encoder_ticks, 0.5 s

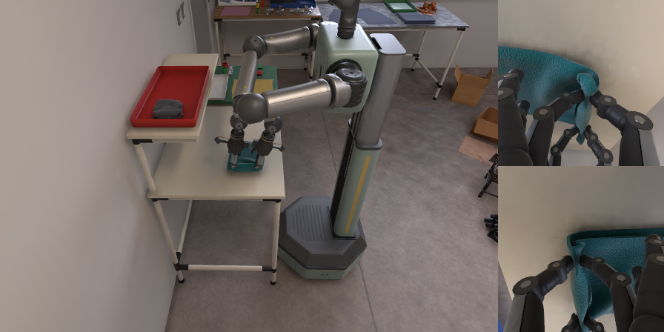R joints 93 -15 -120 75 -60 1 -88, 498 133 53, 15 2 -99, 1 -100 -1, 3, tips 0 -17 144, 23 85 142, 0 4 146, -23 78 145. L joints 93 26 -128 130 -60 -37 98, 390 130 51, 30 -3 -95, 1 100 -3, 1, tips 0 19 143, 23 -78 145, 0 0 145, -23 -78 145. Torso joints 779. Base. Camera 366 1243 1039, 4 -74 -67, -100 -3 -2
3102,1878,680,2905,1368,2057,1042,3,0,-17,144,23,85,142,0,4,146,-23,78,145,3112,2344,597,3530,1363,1623,3162,1,0,19,143,23,-78,145,0,0,145,-23,-78,145,779,0,0,2048

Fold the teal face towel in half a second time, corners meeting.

3095,1873,678,2896,1369,2054,1038,0,0,7,133,23,85,142,0,-30,122,-23,78,145,3100,2362,602,3528,1371,1615,3139,0,0,-1,135,23,-77,145,0,31,121,-23,-77,145,779,0,0,2048
